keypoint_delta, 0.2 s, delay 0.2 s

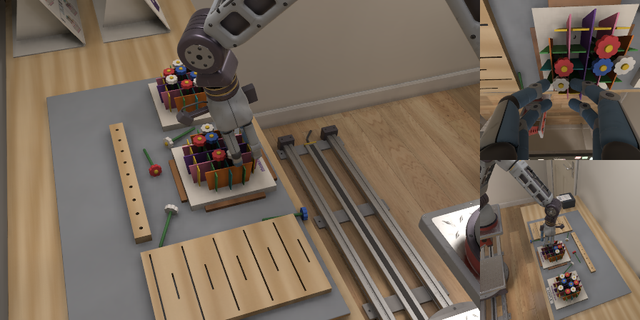R 7 672 724, 23 97 8, -31 0 95, 30, tips 19 -22 147, 18 23 147, -18 22 147, -18 -22 147. Base. Camera 777, 0 70 72, 100 0 0

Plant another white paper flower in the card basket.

R500489500499500504501500496t500501500i500500500m500500500r500500500 B500500500
